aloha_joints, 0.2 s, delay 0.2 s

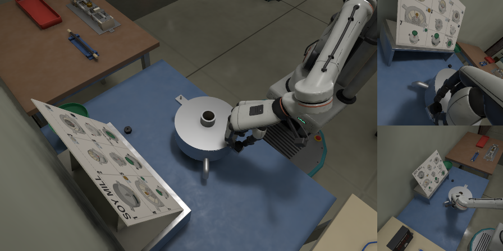R joints -20 7 104 -60 71 68, 614 73 163, 0 0 -100, 64 -77 0, 9, tips 12 45 177, 30 87 178, 10 63 98, -14 58 88, -31 58 79. Torso joints 344. Base. Camera 1032 284 888, -37 -42 -83, -78 62 4
[-0.345, 0.126, 1.824, -1.052, 1.248, 1.190, 0.06, 0.012, 0.045, 0.177, 0.030, 0.087, 0.178, 0.010, 0.063, 0.098, -0.014, 0.058, 0.088, -0.031, 0.058, 0.079, 0.344, 0.000, 0.000, 0.000]

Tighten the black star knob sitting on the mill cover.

[-0.345, 0.127, 1.822, -1.050, 1.250, 1.188, 0.00, 0.021, 0.043, 0.176, 0.022, 0.089, 0.177, 0.010, 0.063, 0.098, -0.014, 0.058, 0.089, -0.031, 0.058, 0.079, 0.344, 0.000, 0.000, 0.000]
